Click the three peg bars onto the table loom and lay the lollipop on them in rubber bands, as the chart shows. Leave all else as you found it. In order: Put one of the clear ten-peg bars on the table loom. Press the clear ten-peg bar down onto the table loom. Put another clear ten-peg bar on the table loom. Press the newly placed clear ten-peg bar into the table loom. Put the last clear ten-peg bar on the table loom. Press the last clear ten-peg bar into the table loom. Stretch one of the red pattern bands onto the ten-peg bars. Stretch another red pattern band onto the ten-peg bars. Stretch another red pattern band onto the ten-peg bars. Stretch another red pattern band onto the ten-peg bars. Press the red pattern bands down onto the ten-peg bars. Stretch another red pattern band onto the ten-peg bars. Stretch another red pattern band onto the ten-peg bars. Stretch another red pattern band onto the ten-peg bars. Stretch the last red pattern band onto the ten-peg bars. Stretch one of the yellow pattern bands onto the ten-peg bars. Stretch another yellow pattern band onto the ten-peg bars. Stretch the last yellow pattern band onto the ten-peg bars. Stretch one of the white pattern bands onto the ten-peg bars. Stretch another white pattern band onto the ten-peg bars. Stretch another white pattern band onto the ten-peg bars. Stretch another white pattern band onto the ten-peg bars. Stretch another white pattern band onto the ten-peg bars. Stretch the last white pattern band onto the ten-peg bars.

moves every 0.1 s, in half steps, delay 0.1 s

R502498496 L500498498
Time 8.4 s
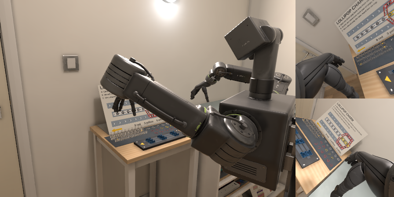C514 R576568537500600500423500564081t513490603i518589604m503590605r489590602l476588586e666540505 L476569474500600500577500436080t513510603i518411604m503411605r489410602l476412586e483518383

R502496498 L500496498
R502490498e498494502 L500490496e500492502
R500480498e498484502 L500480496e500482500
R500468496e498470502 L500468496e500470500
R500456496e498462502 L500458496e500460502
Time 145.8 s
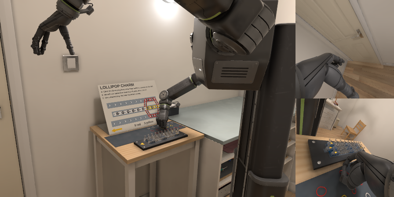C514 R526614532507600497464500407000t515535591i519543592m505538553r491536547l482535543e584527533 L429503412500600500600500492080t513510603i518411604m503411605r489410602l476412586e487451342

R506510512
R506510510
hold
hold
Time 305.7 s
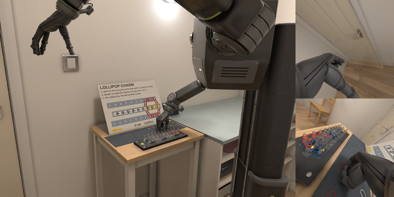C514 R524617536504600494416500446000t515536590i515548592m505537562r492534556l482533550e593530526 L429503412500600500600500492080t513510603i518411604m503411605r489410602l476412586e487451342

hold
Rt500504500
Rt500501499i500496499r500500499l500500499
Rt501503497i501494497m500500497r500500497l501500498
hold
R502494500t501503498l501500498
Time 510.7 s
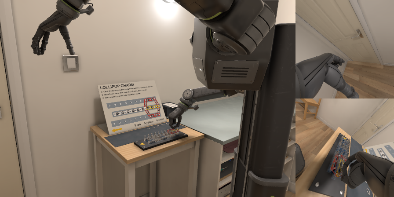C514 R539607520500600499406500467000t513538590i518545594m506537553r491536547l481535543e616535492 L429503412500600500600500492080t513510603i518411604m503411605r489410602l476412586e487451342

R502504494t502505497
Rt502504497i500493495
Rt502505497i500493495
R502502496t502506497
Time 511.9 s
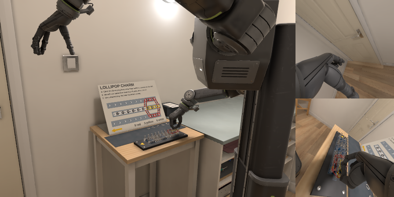C514 R539608520499600500403500475000t515537590i521542592m506537553r491536547l481535543e617536488 L429503412500600500600500492080t513510603i518411604m503411605r489410602l476412586e487451342

R498502494500504498500t500505497i497496497r500500501
R496502490500508498500t499499499i495502499m500499504l501498502
R494502486500516500500t499493500i495508500m499501506r500498504l500499504
R490502486500524500500t500491501i496511500m499499509r500498507l500499504
R488500486500526502500t502491502i497513501l500499503
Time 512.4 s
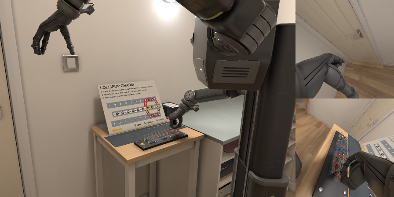C514 R540608519500600500402500479000t513534589i517541590m506537556r492536548l482534544e617536487 L429502412500600500600500492080t513510603i518411604m503411605r489410602l476412586e487451342

R488498484500526500500t503491503i497515503m500500502l500500501
R496496482500522500500i497514502m500500501r500500502l501500501
R504498484500516500500t500498500i498506501l501500501
R510498488500510500500t499501499i500498500
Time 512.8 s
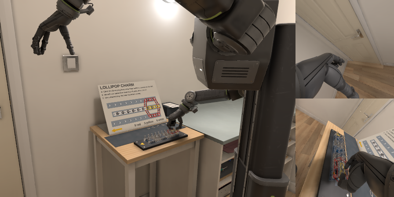C514 R538608517500600500400500493009t515525591i514555592m505537561r492534554l482533547e617538480 L428503412500600500600500492080t513510603i518411604m503411605r489410602l476412586e487451342

R512496490l500500501
R510494490500496500500t501501500i501495500l500500502
R504490492500490500500
R500486496500488500500
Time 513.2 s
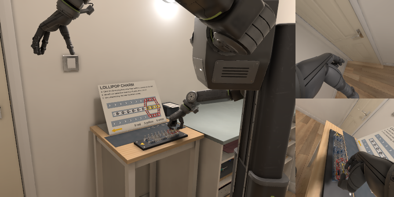C514 R539607515500600500400500497007t514526590i515554592m505536562r492534555l482533549e618537477 L429503412500600500600500492080t513510603i518411604m503411605r489410602l476412586e487451342

R500480500500488500500
R500476502500484500500
R500474504500480500500
R500476504500478500500
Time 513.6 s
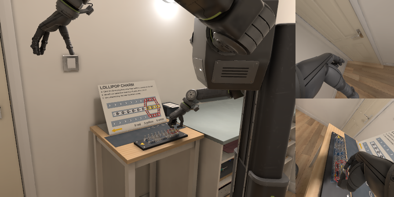C514 R539605515500600500400500491006t515526590i515552592m505536562r492534555l482533550e619535480 L429503412500600500600500492080t513510603i518411604m503411605r489410602l476412586e487451342

R500480504500478502500
R500486502500484502500
R500492500500488500500
Re498502504
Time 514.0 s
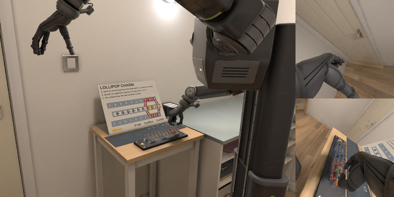C514 R539601515500600500403500478006t515526590i515552592m505536562r492534555l482533550e620533486 L429503412500600500600500492080t513510603i518411604m503411605r489410602l476412586e487451342

hold
hold
hold
R502498500
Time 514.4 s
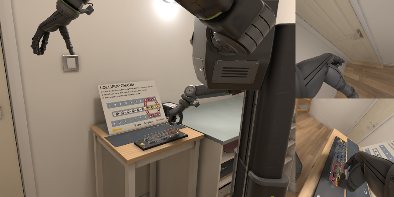C514 R538601515500600500403500475006t515526590i515552592m505536562r492534555l482533550e619533487 L429503412500600500600500492080t513510603i518411604m503411605r489410602l476412586e487451342

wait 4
Rt503502500i499503501m500500501
Rt520511502i498517507m500500512r500499506l500500501
Rt535526496i499543505m498525538r499506527l500500514
Rt537539485i505558493m497569538r495540545l494518534
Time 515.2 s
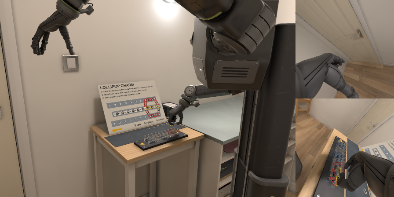C514 R539601515500600500403500475005t519528591i514556594m505536565r492534556l482533550e619533487 L429503412500600500600500492080t513510603i518411604m503411605r489410602l476412586e487451342

Rt521546474i507546488m499586514r494577529l485553531
Rt501541472i507525487m501568490r495579504l482567510
Rt491526481i505508493
Rt491511492i503502498m501508494
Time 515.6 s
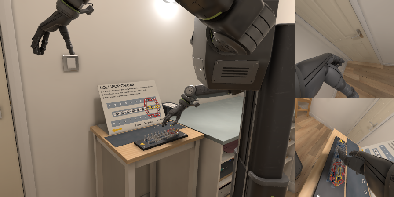C514 R539601515500600500403500475027t558575570i519614588m503616597r486599598l469576587e619533487 L429503412500600500600500492080t513510603i518411604m503411605r489410602l476412586e487451342

Rt495498505i502495505m500480512r500496503l499504497
Rt494490512i502489510m500433510r503455515l503481511
Rt487484515i502479515m500412478r505420493l512445506
Rt482484512i502483510m501432454r506424460l517434479
